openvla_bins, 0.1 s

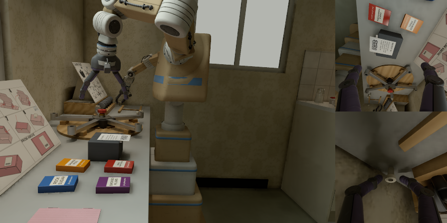R -412 -84 1946, -43 77 48, -65 10 -75, 36, tips 0 -27 146, 0 26 147. L -217 -55 776, -17 87 46, -94 0 -35, 126, tips 0 75 146, 0 -74 147. Base. Camera 1125, 6 -98 -19

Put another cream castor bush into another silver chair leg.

128 128 128 128 128 128 59 128 132 127 128 123 128 128 128 128 128 128 128 255 128 128 128 128 128 128 128 128 128
